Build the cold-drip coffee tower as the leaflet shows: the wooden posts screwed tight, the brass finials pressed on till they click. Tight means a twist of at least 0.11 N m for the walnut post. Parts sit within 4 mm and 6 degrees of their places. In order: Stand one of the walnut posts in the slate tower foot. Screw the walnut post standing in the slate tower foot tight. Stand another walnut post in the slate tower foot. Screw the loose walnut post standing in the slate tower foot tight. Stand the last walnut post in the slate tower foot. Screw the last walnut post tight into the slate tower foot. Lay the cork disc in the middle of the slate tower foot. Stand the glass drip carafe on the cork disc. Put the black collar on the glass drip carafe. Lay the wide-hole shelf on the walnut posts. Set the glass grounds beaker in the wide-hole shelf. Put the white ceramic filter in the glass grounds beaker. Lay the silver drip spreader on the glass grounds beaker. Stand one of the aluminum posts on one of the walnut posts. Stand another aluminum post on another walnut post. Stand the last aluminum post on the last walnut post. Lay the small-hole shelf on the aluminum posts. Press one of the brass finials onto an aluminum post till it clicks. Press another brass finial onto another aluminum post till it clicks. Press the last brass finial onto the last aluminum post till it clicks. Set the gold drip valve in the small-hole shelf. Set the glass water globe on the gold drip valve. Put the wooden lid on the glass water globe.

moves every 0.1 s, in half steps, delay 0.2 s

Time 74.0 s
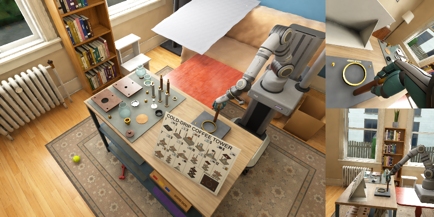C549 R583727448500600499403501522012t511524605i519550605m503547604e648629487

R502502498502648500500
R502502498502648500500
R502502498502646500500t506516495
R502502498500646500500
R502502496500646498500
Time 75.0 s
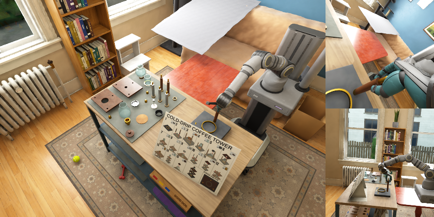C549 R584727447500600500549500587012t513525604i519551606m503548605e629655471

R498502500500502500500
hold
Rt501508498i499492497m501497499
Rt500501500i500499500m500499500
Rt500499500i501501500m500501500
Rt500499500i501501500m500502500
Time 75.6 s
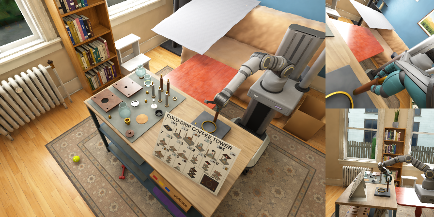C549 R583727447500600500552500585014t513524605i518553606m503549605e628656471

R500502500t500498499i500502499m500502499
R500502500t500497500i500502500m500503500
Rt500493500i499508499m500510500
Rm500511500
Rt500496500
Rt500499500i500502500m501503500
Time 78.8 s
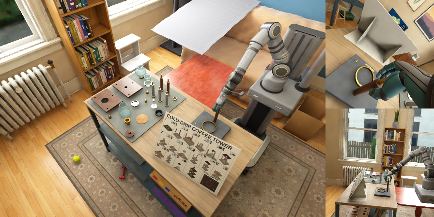C549 R583727447500600500422500437031t513517605i518561605m504561605e645631507

hold
Rt500505500i500495500m500496500
Rt500505500i500495500m500496500
Ri500495500m500496500
Rt500499500i500495500m500496500
R498504498i500494500m500496501
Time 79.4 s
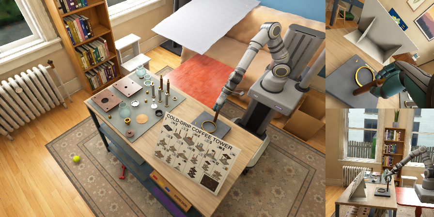C549 R583727447500600500422500437020t513523605i518554605m504556605e645631507

Ri500499500m500496501
Rm500495500
Rm500494499
Rm500494500
Rt500505499i499496499m500498499
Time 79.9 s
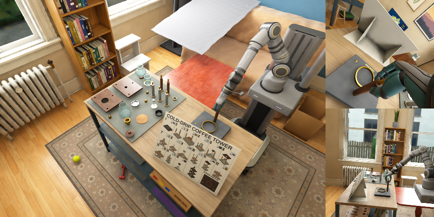C549 R583727447500600500422500437017t513521605i518551606m504550606e645631507

Rt500510498i499494498m500498498
Rt500512498i499493498
Rt500512497i500493498m500496498
Rt501512497i500492498
Ri500492497
hold
R500508500500514500500
R502508500500538500500
R502506500500562500500e545464400
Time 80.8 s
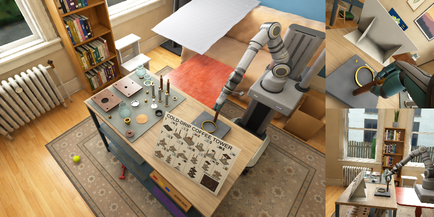C549 R583727447500600500422500438013t513523605i518550605m503548605e645631506

R500502498500580500500t500512496i499491497m500496498
R498500500500602502500t501514496i499490497m501494497
R498502500500622502500t502515495i499489496
R500502502500636502500t503515495
R500502500500644502500
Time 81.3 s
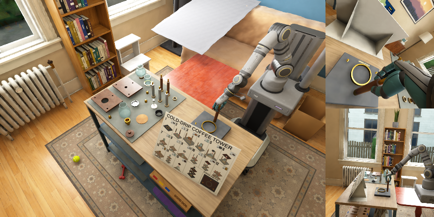C549 R583728447501600500402501479013t512524604i519549605m503549605e650627491

R502500500502646500500
R502500500502648500500
R504502498502648500500
R504502498502646500500
R504502498502646500500t505516495
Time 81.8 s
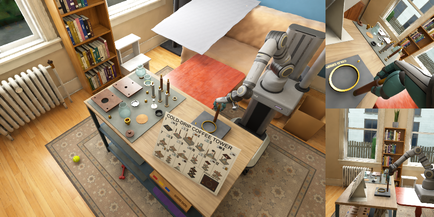C549 R583728448500600499428500569012t511524604i519549605m504549605e641636480

R504500496500646498500
R504502496500648498500
R504502496500640498500t506515496m500491496
R506502496500602498500
R506502494500558498500t503513496i498492497m500489495
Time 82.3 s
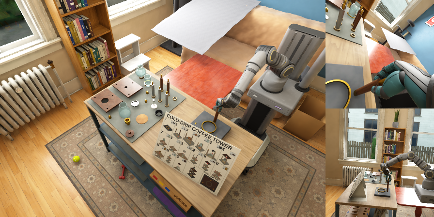C549 R583727448499600500519500598012t513525604i519548605m504551606e630652472

Rt499512496i498493497m500486494
Rt497509497
R504502492
Rt495506498
R500502498500500500500
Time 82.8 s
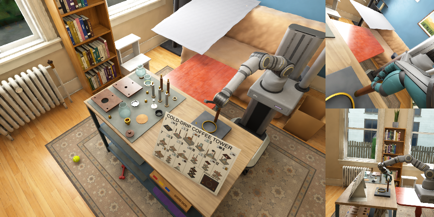C549 R583727448500600501552499586005t518531603i517545604m503551606e628656472

hold
hold
Rt494507498i500496499m501486494
R500502498500500500500
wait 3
Rt493508497i500499500m500486493
R502502494t497504499m500493497
R505502490498500500500t501500500i500500499m501500500
R505502488t500499500i500501500m501501500
Rt500498500i500502500m500501500
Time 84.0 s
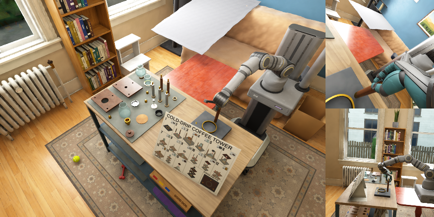C549 R583727449500600501552499586004t516530604i518543604m503551606e628656472

R504504492498500498500t499497500i500502500m500501499
Rt499497500i500502500m500501499
R504504494t498491500i500512500m500508498
Rt497491501i500516501m500509498
Rt497493501i499516500m500507499
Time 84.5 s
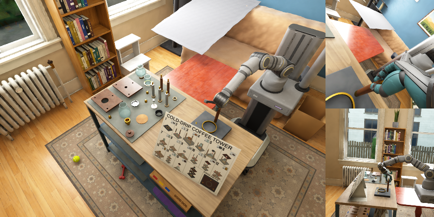C549 R583727448500600501552499585013t517527604i518548604m504555607e628656471

R500502500i499508501m500502500
Rt498498500i499501500m499499500
Ri500497500
Ri500497500
Rm500499500
R500502500500482500500
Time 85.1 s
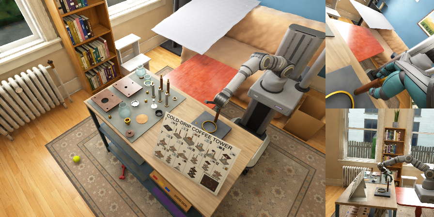C549 R583727447500600500552499585031t513518604i518562605m503562605e628656471

R500502500500450500500
R498502500500416500500
R500502502500396500500
R498502502500390500500
R500502502500388500500
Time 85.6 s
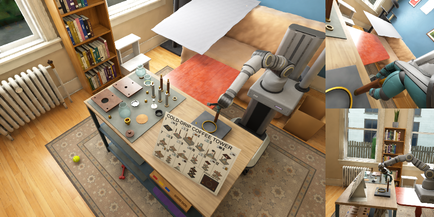C549 R583727447500600500519500598031t513518604i517561605m503561605e631651472

R498502500500388500500
R500502500500388500500
R500502498500406500500
R502502500500438500500
hold
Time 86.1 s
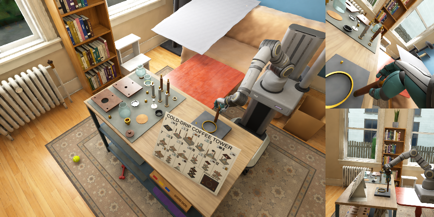C549 R583727447500600500447500585031t513518604i517561605m503561605e639638478

hold
R498502500
hold
hold
hold
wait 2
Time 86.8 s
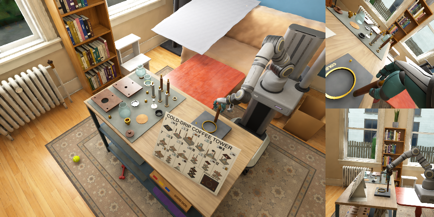C549 R583727447500600500436500577031t513518604i517561605m503561605e641636479

hold
R498500502
hold
hold
R500502500
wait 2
R504502500t500504500i500496500m500495500
R506502498
Rt500504500i500495500m500495500
Rt500504500i500495500m500495500
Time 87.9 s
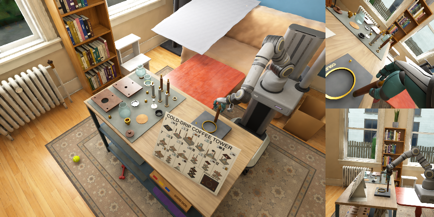C549 R583727447500600500436500577027t513519604i517559605m503559605e641636479

Rt500504500i500495500m500495500
R500504500500508500500t500504500i500495500m500495500
R500504502500546500500t500501500i500495500m500495500
R500504502500590500500t500499500i501500500m500495500
R500502502500628500500t500506499i500497499m500499499
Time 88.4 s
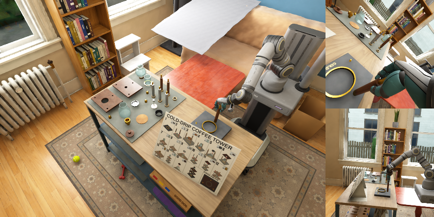C549 R584727447500600500438500578016t513524605i517553605m503552605e641636479

R502504500500644500500t501513496i500494497m500498498
R504502500500650500500t502519494i499490496m500497497
R504502502500642498500t502516495i499491497m501495498
R504502502500604498500t504513496i499492498
Rt506515495i499491497
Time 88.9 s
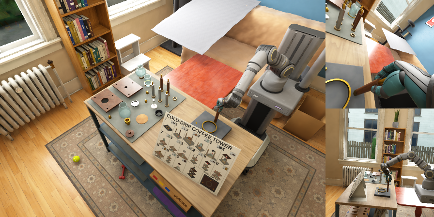C549 R584727447499600500519500598013t510526604i518551605m503551605e631651472

Rt507516495m500495498
R500502500500506500500i499490496
hold
hold
hold
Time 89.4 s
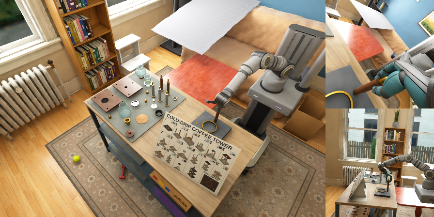C549 R584727447500600500552500585012t509526604i518551605m503550605e628655472

Rt504508498i499495498m500498499
Rt500499500i500499500m500499500
Ri500501500m500501500
Rt500499500i500502500m500502500
Rt500498500i500502500m500503500
Rt500498500i500503500m500503500
R500502502t502493500i500507500m500509500
Rt503495500
Ri499505500
hold
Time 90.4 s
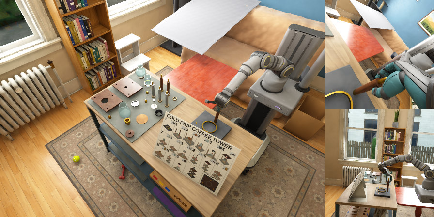C549 R584727447500600500552500585025t510520604i519558605m503557605e628655472

hold
R500500500t501500500
R500500500500482500500
R498502500500450500500
R498504500500416500500
R498504498500396500500
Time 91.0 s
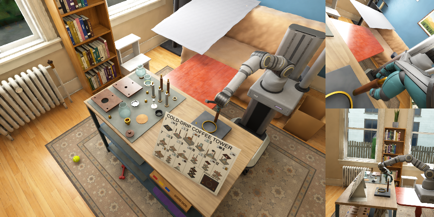C549 R584727448500600500549500587030t512518604i518561605m503561605e629653472

R500502498500388500500
R500502498500388500500
R500502500500388500500
R500502500500388500500
R502500500500406500500
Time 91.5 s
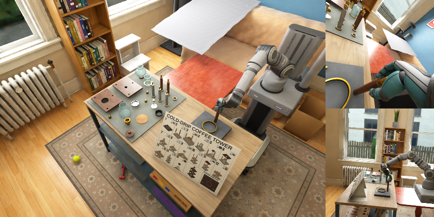C549 R584727447500600500481500598030t513518604i518561605m503561605e636642475

R502500500500438500500
hold
hold
hold
hold
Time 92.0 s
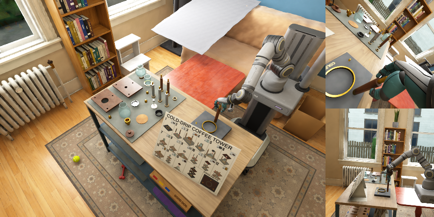C549 R584727447500600500436500577030t513518604i518561605m503561605e641635480

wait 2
Rt500504500i500496500m500496500
R498504498
Ri500496500m500496500
Rt500503500i500496500m500496500
Rt500503500i500496500m500496500
Ri500496500m500496500
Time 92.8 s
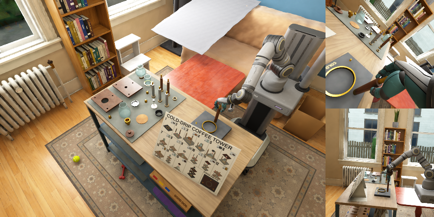C549 R584727447500600500436500577023t513521604i518557605m503556605e641636480

Rt500503500i500496500m500496500
Rt500503500i500501500m500496500
R500502500t500503500i500501500m500496500
Rt500504499i500496499m500499500
Rt501510497i500491498m500498498
Rt500507498i500493498
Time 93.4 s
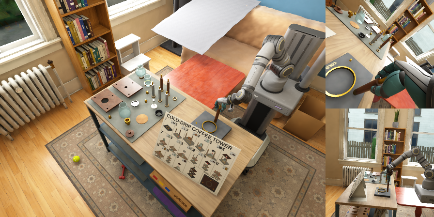C549 R584727447500600500436500577015t513525604i518554605m503551606e641636480

Rt500508497m500497498
Rt501509497i499493498
Rt501510497m501497499
hold
R500502500500524500500
R500502500500568500500
R500502500500612500500
R500502502500638500500
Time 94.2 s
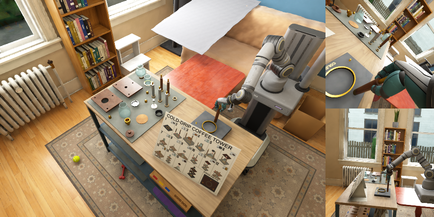C549 R584727447500600500445500583014t512526604i518552605m504552605e640637478

R502502500500648500500
R504502500502650500500
R502502500502626498500t505512497i499492497m500495498
R502502500502580498500t506514496i499490497m500495498
R500502500500538500500
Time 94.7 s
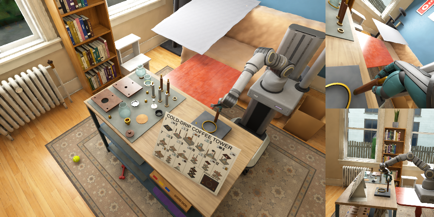C549 R584727447500600500537500593013t510526603i518552605m504551604e630652472

Rt507514496i499489496
Ri499488496m500498500
Rt508513496
Rt506510497i500491497m500499500
Rt502504499i500497499
Rt500499500i500501500m500501499
Rt500499500i499501500m500502500
Rt501498500i499502500m500502500
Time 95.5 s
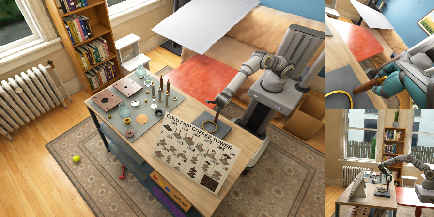C549 R585727447500600500552500585015t509525604i518554606m504550604e629655472

Rt501498500i500502500m500503500
Rt501494500i500506500m500507500
Rt502493501i500506500m500510501
Rt502495501m500508501
Rt502497501
Rt502499500
hold
